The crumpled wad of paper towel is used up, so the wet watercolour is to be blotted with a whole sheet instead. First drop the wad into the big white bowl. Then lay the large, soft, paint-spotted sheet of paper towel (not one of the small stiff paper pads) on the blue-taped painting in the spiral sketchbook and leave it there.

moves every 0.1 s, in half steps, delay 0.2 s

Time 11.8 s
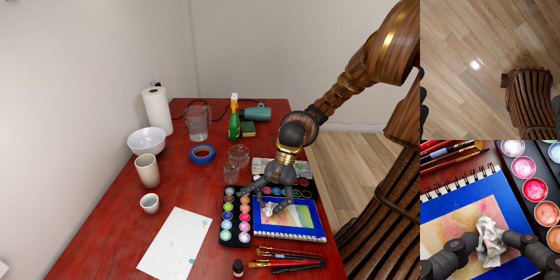C536 R535640351472586459412494547022t500479645i523599633m500519646r477599633e601614441 L631569221500600500442500581126t500576645i523426647m500426647r477426647e703469244

Rt500505500m500496500
Rt500505500m500496500
Rt500505500m500496500
Rt500505500m500496500
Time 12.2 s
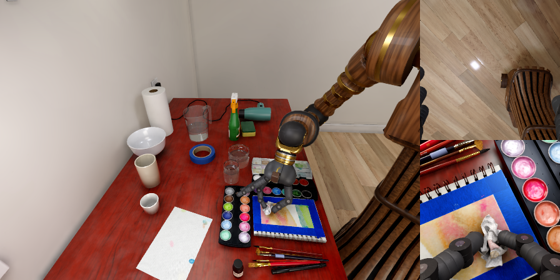C536 R535640351472587459412494547013t500485645i523599633m500515646r477599633e601614441 L631569221500600500442500581126t500576645i523426647m500426647r477426647e703469244

Rt500505500m500496500
Rt500505500m500496500
Rt500505500m500495500
Rt500505500m500495500
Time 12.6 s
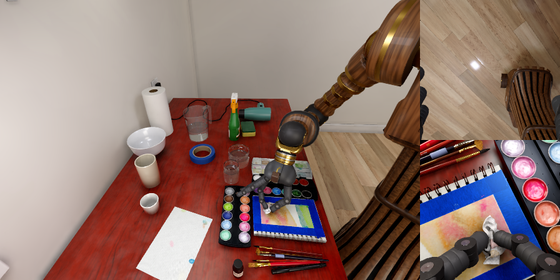C536 R535640351472587459412494547003t500490645i523599633m500511646r477599633e601614441 L631569221500600500442500581126t500576645i523426647m500426647r477426647e703469244

Rt500505500m500495500
Rt500506499m500493499
Rt500503498m500496498
Rt500508496i500503497m500489495r500503497
Rt500512495i500499500m500484493r500499500
R501498502t500513494i500496503m500481491r500496503
R501490502i500495504r500495504
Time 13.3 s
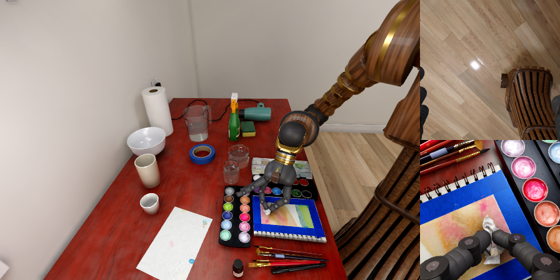C536 R535640351472587459412494547000t500492646i523598633m500509648r477598633e601614441 L631569221500600500442500581126t500576645i523426647m500426647r477426647e703469244

R500478500i500497503r500497503
R500462500i500498501r500498501
R500452500i500498501r500498501
R500458500i500496502r500496502
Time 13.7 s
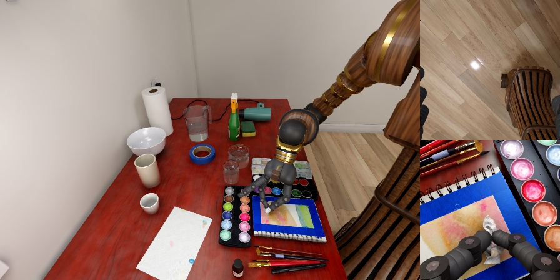C536 R535638351472587459412494547000t500492646i523591639m500509648r477591639e599613442 L631569221500600500442500581126t500576645i523426647m500426647r477426647e703469244

R500472500i500494503r500494503
R500488500i500494503r500494503
Ri500494503r500494503
R500498500i500494503r500494503
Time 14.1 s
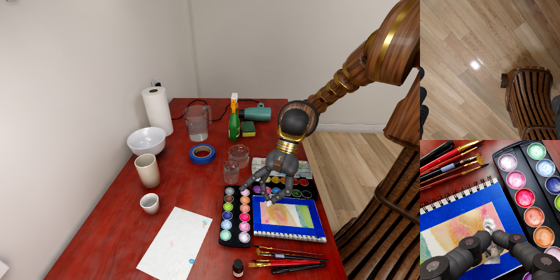C536 R535630351472587459412494547000t500492646i523586641m500509648r477586641e592610444 L631569221500600500442500581126t500576645i523426647m500426647r477426647e703469244

Ri500495502r500495502
hold
Ri500498501r500498501
R494498502
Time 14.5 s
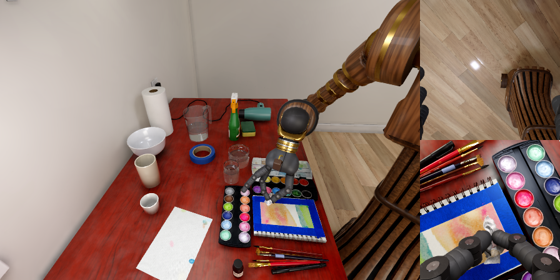C536 R535629351472587459412494547000t500492646i523579645m500509648r477579645e592609444 L631569221500600500442500581126t500576645i523426647m500426647r477426647e703469244

R487492505501502502500
R471486508503508503500
R449478513504512505500
R429472522506516504500
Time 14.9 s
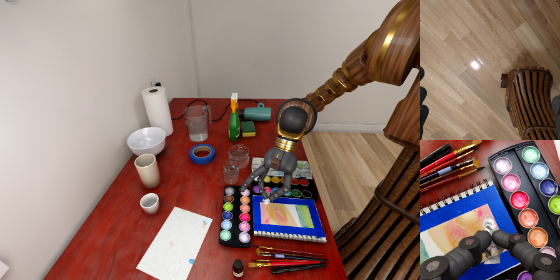C536 R532628352470586459413493548000t500492646i523578645m500509648r477578645e590608445 L631569221500600500442500581126t500576645i523426647m500426647r477426647e703469244

R411468530506522504500
R399466539506526504500
R395468546506530504500
R397474550503532503500
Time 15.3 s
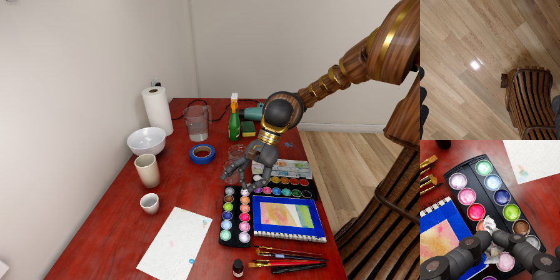C536 R515622357462587468421488560000t500493646i523578645m500509648r477578645e579603445 L631569221500600500442500581126t500576645i523426647m500426647r477426647e703469244

R398478554503532503500
R400480559501534504500
R402482565501534502500
R403486569499534503500
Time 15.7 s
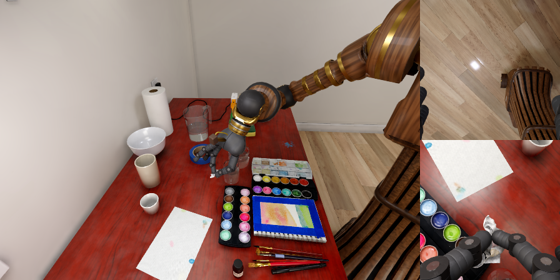C536 R492616369455587480438485577000t500493646i523578645m500509648r477578645e567594446 L631569221500600500442500581126t500576645i523426647m500426647r477426647e703469244

R404488571499534503500
R406490572497534503500
R409490573495534504500
R411492579495534504500
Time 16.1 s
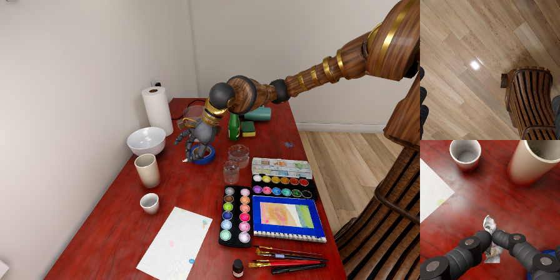C536 R470613385451587492460486590000t500493646i523578645m500509648r477578645e560587446 L631569221500600500442500581126t500576645i523426647m500426647r477426647e703469244

R411496581495534504500
R414500582493534504500
R416504583493534504500
R419510585492534507500
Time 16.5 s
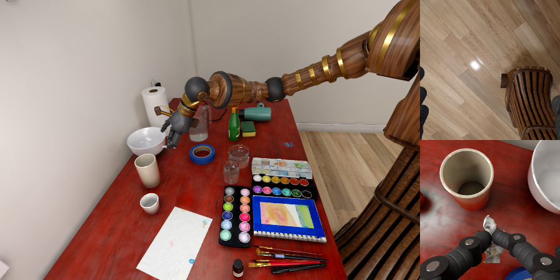C536 R450612403448586501485490598000t500493646i523578645m500509648r477578645e555584442 L631569221500600500442500581126t500576645i523426647m500426647r477426647e703469244

R423516583492534507500
R431520576494532508500
R443520562494528508500
R459516546496520508500
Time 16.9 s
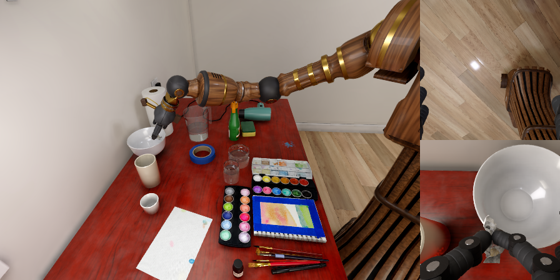C536 R433614422447584509511497599000t500493646i523578645m500509648r477578645e548580435 L631569221500600500442500581126t500576645i523426647m500426647r477426647e703469244

R474512530498512505500
R488508515499506504500
R495502504
hold
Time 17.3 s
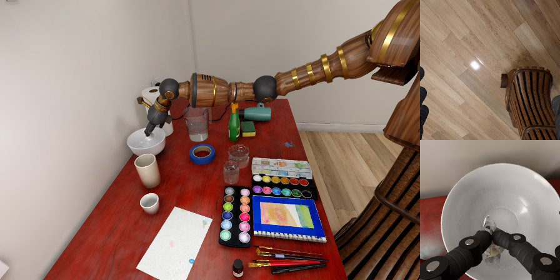C536 R424618431445582513524501597000t500493646i523578645m500509648r477578645e542577428 L631569221500600500442500581126t500576645i523426647m500426647r477426647e703469244

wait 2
Rt500510495i500502499m500484493r500502499
Rt500500497i500512494m500495496r500512494
Rt500489499i500514492m500507499r500514492
Rt500485499i500517489m500512499r500517489
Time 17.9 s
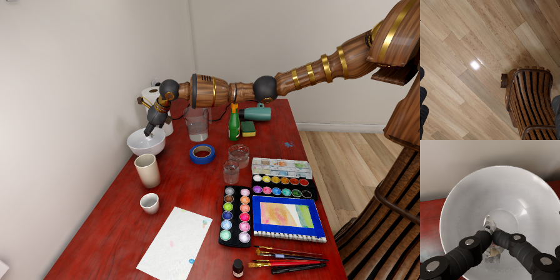C536 R424618432444582513524501597000t500492646i523579645m500509648r477579645e542577428 L631569221500600500442500581126t500576645i523426647m500426647r477426647e703469244

Rt500485500i500513491m500513500r500513491
Rt500491500i500511492m500508500r500511492
Rt500496500i500507494m500503500r500507494
Rt500499500
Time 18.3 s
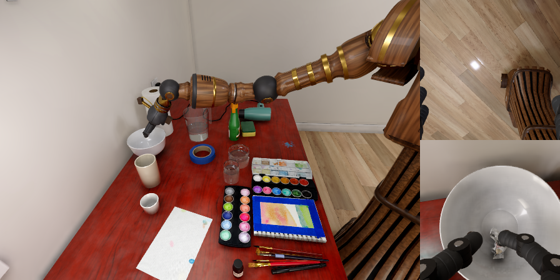C536 R424618432444582513524501597020t500481645i523596635m500518646r477596635e542577428 L631569221500600500442500581126t500576645i523426647m500426647r477426647e703469244

Ri500501499r500501499
hold
hold
R506494492499502498500t500498500i500503497m500502500r500503497
R510488480499502496500
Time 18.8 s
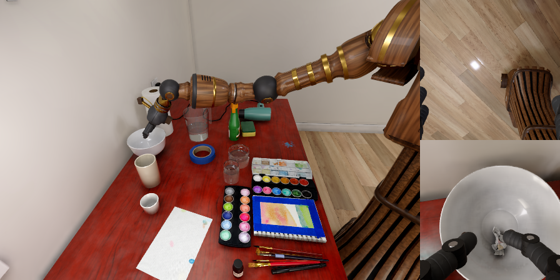C536 R424618432444582513524501597026t500477645i523600631m500521646r477600631e542577428 L631569221500600500442500581126t500576645i523426647m500426647r477426647e703469244

R519482462496502493500
R527474442492502490500i500503497r500503497
R537468422489502487500
R544468407487502486500
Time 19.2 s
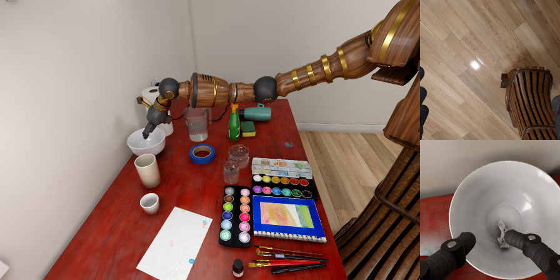C536 R426616427447584513525502597030t500476645i523600631m500523646r477600631e542577427 L631569221500600500442500581126t500576645i523426647m500426647r477426647e703469244

R550476399486502484500
R552486393485502482500
R552500392485502482500
R552514393485502482500
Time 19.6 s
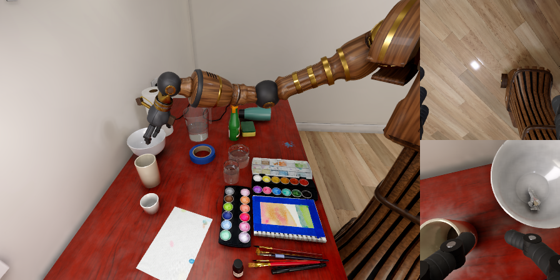C536 R436610407455589506528508596030t500475645i523600631m500523646r477600631e542580423 L631569221500600500442500581126t500576645i523426647m500426647r477426647e703469244

R551526396487502479500
R550536399488502479500
R551544400490504478500
R549548403492504475500
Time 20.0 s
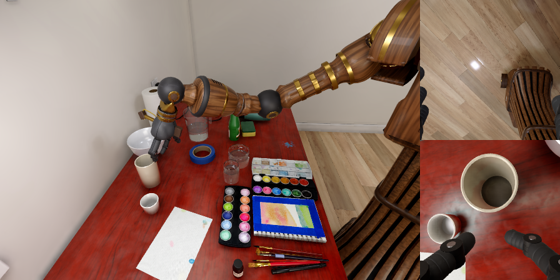C536 R447612383468595497531514594030t500475645i523600631m500523646r477600631e543585412 L631569221500600500442500581126t500576645i523426647m500426647r477426647e703469244

R548550405494504475500
R548550410496504476500
R542542424499502479500
R534534440500502481500
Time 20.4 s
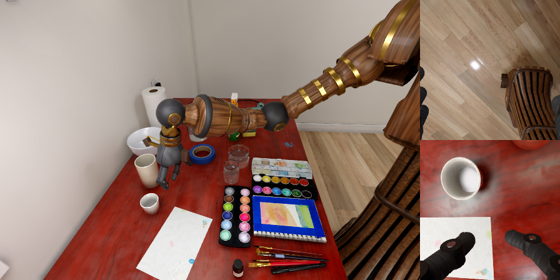C536 R458623362485599491536513592030t500475645i523600631m500523646r477600631e544589397 L631569221500600500442500581126t500576645i523426647m500426647r477426647e703469244

R522522459502502487500
R513514477502500493500
R507506489
hold
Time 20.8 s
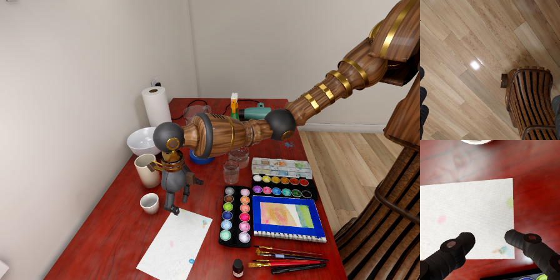C536 R466631348499600492540508591030t500475645i523600631m500523646r477600631e544588385 L631569221500600500442500581126t500576645i523426647m500426647r477426647e703469244

hold
hold
hold
R502508499
R506522500
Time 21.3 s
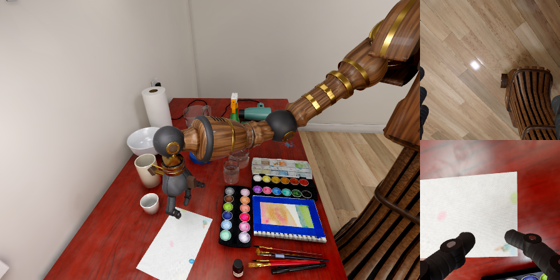C536 R467632346500600492539507592030t500475645i523600631m500523646r477600631e545588384 L631569221500600500442500581126t500576645i523426647m500426647r477426647e703469244

R510538499
R510546499
R508542499
R506528498498498501500
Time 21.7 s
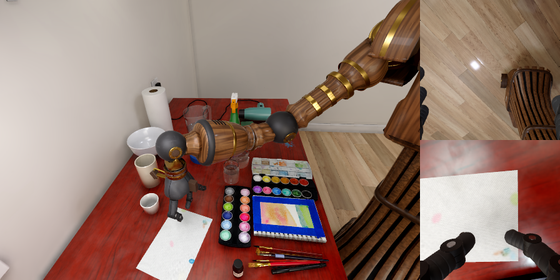C536 R468637346500600492539507592030t500475645i523600631m500523646r477600631e546590385 L631569221500600500442500581126t500576645i523426647m500426647r477426647e703469244

R504512499
hold
hold
hold
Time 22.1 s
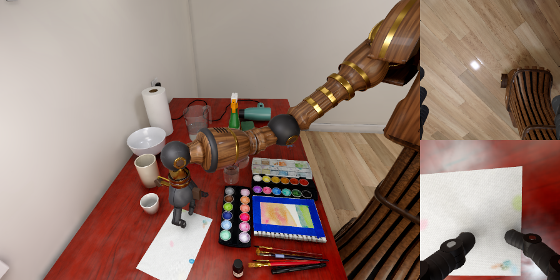C536 R469643346500600491538508592030t500475645i523600631m500523646r477600631e548593385 L631569221500600500442500581126t500576645i523426647m500426647r477426647e703469244

hold
R500502500
R500504500
R502506499
R502508499
R501508502
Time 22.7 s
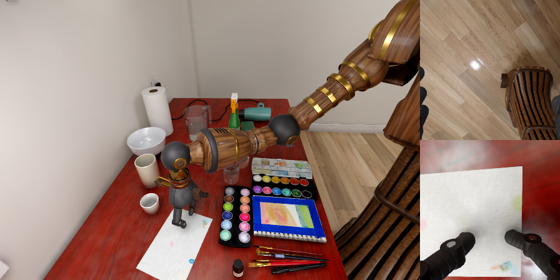C536 R469644346500600491539508592030t500475645i523600631m500523646r477600631e548593385 L631569221500600500442500581126t500576645i523426647m500426647r477426647e703469244

R500510500m500500501
R501508504501500497500
R504508511m500501502
R508508523504500499500
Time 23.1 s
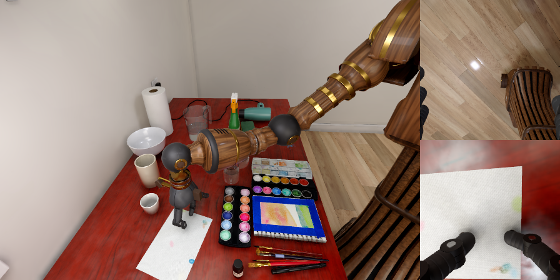C536 R470645346500600491539508592029t500475645i523600631m500522645r477600631e548593385 L632569221500600500442500581126t500576645i523426647m500426647r477426647e703469244

R511508532506500500500m500505503
R512508536506500498500m500508503
R513508538508500497500m500510503
R510508537508500497500m500511503
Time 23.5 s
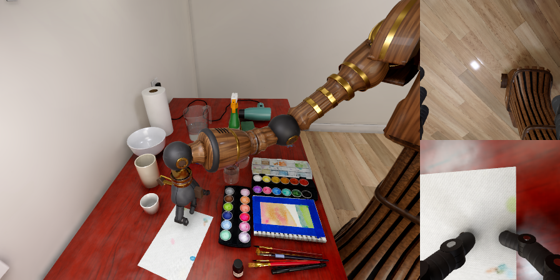C536 R471645350501600494539505592024t500475645i523600631m500517645r477600631e549594387 L631569221500600500442500581126t500576645i523426647m500426647r477426647e703469244

R510508530506500498500m500512503
R507508521504500499500
Rm500512503
Rt500499501m500512503
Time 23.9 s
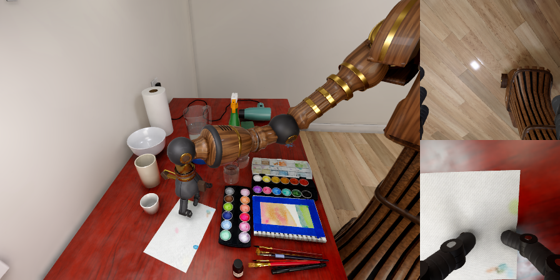C536 R473645356501600498538501592026t500476644i523600631m500519646r477600631e550597392 L632569221500600500442500581126t500576645i523426647m500426647r477426647e703469244

Rt500498501m500512503
Rm500513503
hold
Rt500497501m500513503
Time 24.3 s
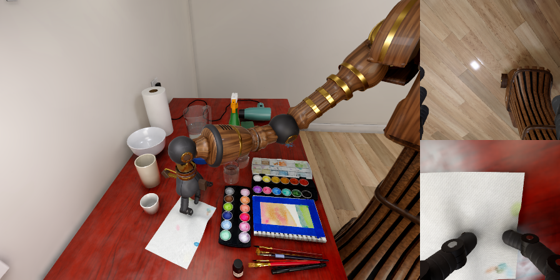C536 R473645357501600499538500592026t500477644i523600631m500521646r477600631e550597392 L632569221500600500442500581126t500576645i523426647m500426647r477426647e703469244

Rt500496502m500513503
Rm500514503
Rt500495502
hold
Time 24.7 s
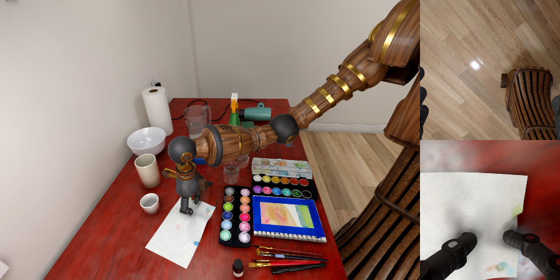C536 R473645357502600499538500592026t500477644i523600631m500521646r477600631e550597392 L632569221500600500442500581126t500576645i523426647m500426647r477426647e703469244

Rt500499501i500502498m500508502r500502498
Rt500504500m500498501
Rt500505500m500496500
Rt500505500m500495500
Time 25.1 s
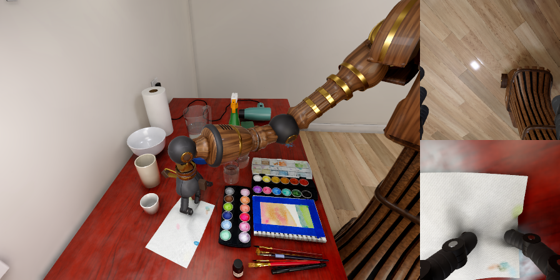C536 R473645357501600499538500592027t500477645i523600631m500522647r477600631e550597392 L632569221500600500442500581126t500576645i523426647m500426647r477426647e703469244

Rt500505500m500495500
Rt500505500m500495500
R501512504t500505500m500495500
Rt500505500m500495500
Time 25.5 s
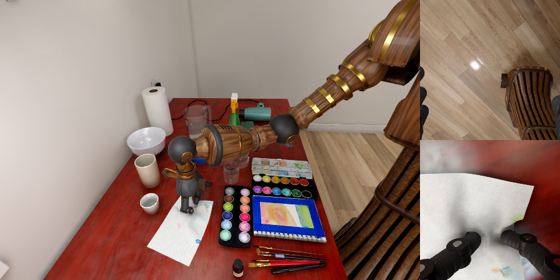C536 R473645357501600499538500592019t500482645i523599632m500518646r477599632e550597392 L632569221500600500442500581126t500576645i523426647m500426647r477426647e703469244

R503510503t500505500m500496500
Rt500505500m500496500
R501510504t500505500m500496500
Rm500496500
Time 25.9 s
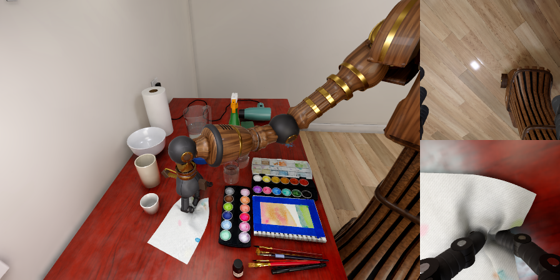C536 R473645357501600499538501592008t500487645i523599632m500512646r477599632e550597392 L632569221500600500442500581126t500576645i523426647m500426647r477426647e703469244

Rt500504500m500496500
Rt500504500m500496500
R501512504t500504500m500496500
Rt500499500m500495500
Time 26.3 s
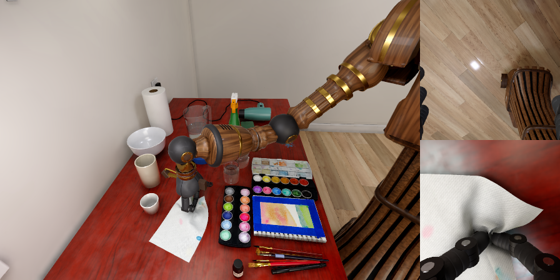C536 R473645357501600499538501592001t500490645i523599632m500509646r477599632e550597392 L632569221500600500442500581126t500576645i523426647m500426647r477426647e703469244

R501512504t500502499m500497499
R501510504t500506498i500502498m500492497r500502498 L498500501
Rt500510496i500498501m500487494r500498501
Rt500511496i500495504m500485493r500495504
Ri500494504r500494504
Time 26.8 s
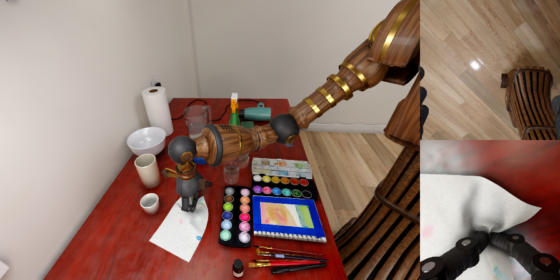C536 R473645357501600499538500592000t500490645i523599632m500508647r477599632e550597392 L632569221500600500442500581126t500576645i523426647m500426647r477426647e703469244

Rt500511495i500496503r500496503
Ri500498502r500498502
hold
hold
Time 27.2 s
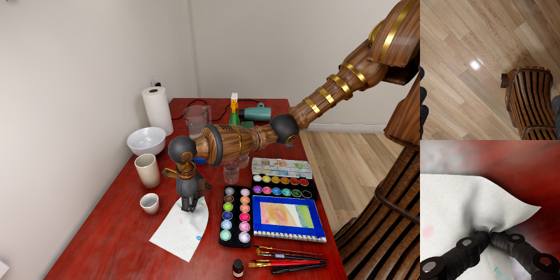C536 R473645357501600499538501592000t500491645i523590640m500508647r477590640e550597392 L632569221500600500442500581126t500576645i523426647m500426647r477426647e703469244

Ri500499500r500499500
Ri500498501r500498501
Ri500496502r500496502
Ri500495503r500495503
Ri500495503r500495503
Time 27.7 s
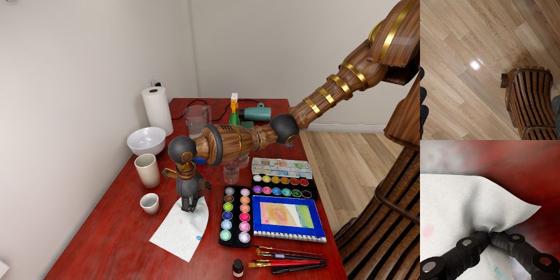C536 R473645357501600499538501592000t500491645i523588640m500508647r477588640e550597392 L632569221500600500442500581126t500576645i523426647m500426647r477426647e703469244

Ri500496502r500496502 L498498501
R501502504e502494499 L498492501e500492500
R501490504e502482499 L498480501e500480500
R501476502i500498501r500498501e502470499 L498468501e500468500
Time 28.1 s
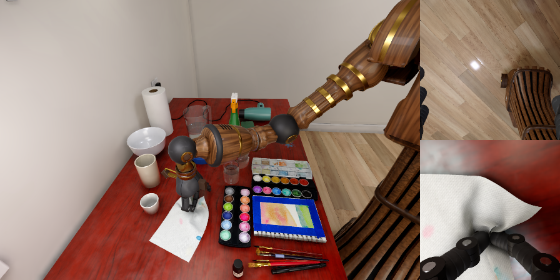C536 R473645357501600499538501592000t500491645i523583643m500508647r477583643e550597392 L632569221500600500442500581126t500576645i523426647m500426647r477426647e703469244

R503460501i500498501r500498501e500462500 L503460501e500462500
R503448501e498458501 L503452501e501456504
R501448502e498456501 L502450499e501456504
R500452500i500499500r500499500e497456499 L500452500e501456502
